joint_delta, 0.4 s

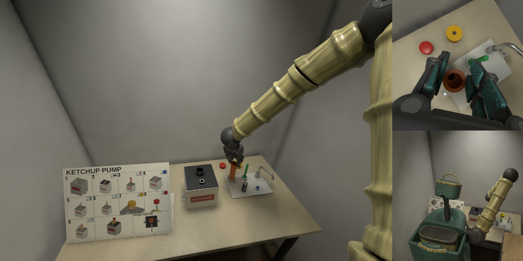R joints 144 21 13 122 89 42 124, 694 -312 154, 31 -35 -89, -74 -67 0, 39. Torso joints 582. Camera 139 -14 694, 85 -13 -51, -15 -99 0

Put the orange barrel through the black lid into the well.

R534509507502541516451462
